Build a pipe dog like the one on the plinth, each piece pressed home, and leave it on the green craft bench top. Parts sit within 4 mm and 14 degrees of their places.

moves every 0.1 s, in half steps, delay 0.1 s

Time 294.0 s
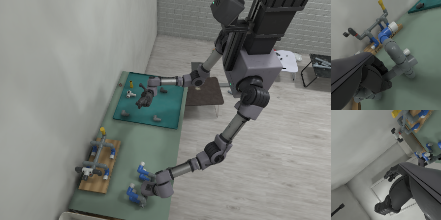C555 R472752453505410456457538418073t515503624i524590625m505591625r489540566l473538560e561772512 L484836343500600500593500463009t515466625i522441625m505443626r489460566l473463559e571762370

L488482505t505464481i499516493m500518490r500500497l500500497
L486474505t505461479i499517492m500520489
L484472507t504474486i499516492m500513492r500500497
L484472505i499515493m500508495r500500497l500500498
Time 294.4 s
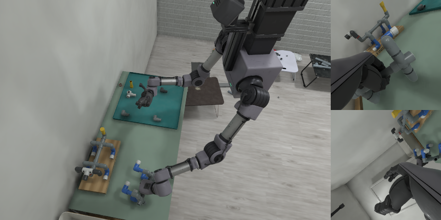C555 R472752453505410456457538418073t515503624i524590625m505591625r489540566l473538560e561772512 L482832344500600500593500463000t516452619i521444624m505452621r489460563l473462557e571761371

L482468507t503479489i499515494m500507497l500500498
L482468507t503482491i499513495m500505498r500500497l500500498
L482470507t502485493i499512496m500504499l500500498
L484472507t501490496i499511496m500504499r500499497l500499498
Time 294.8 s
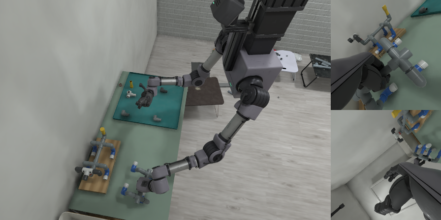C555 R472752453505410456457538418073t515503624i524590625m505591625r489540566l473538560e561772512 L478826345500600500593500463000t516451619i521444624m505452622r489459560l473463555e569761371

L484472505t501494498i499508497m500502500r500499497l500499498
L488478503t500497500i500505499m500500501l500499498
L492486504t500499501i500503500m500499501r500499498
L496492502t500501501i500502500m500498501l500499499
